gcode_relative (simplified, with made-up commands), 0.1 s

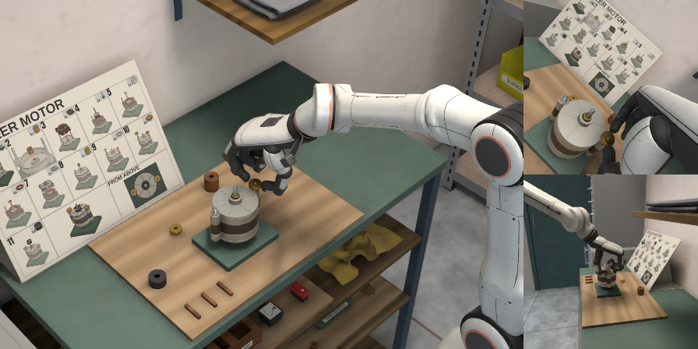R 644 -74 124, 5 0 -100, 100 8 5, 13, tips 23 42 155, 25 91 157, 8 61 105, -14 57 94, -30 56 84. Camera -165 944 1325, 46 -59 -67, -78 -63 2

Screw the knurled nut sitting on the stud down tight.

G91 G1 X-0.4 Y1.2 Z-0.1 A0.0 B0.0 C0.0 S11.6
